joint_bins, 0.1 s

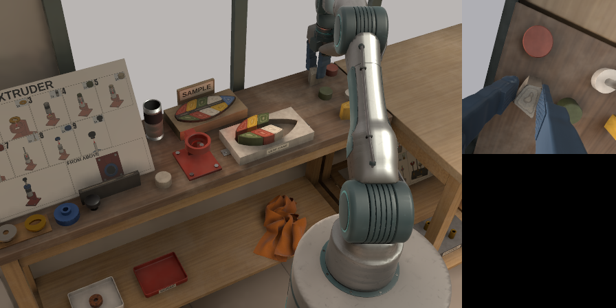R joints 50 56 58 0 66 -122, 492 -551 39, -1 0 -100, -95 30 1, 32. Torso joints 87. Base. Camera -193 740 1049, 45 -56 -69, -77 -64 2

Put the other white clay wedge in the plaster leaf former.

128 125 127 128 132 128 57 128 128 128 128
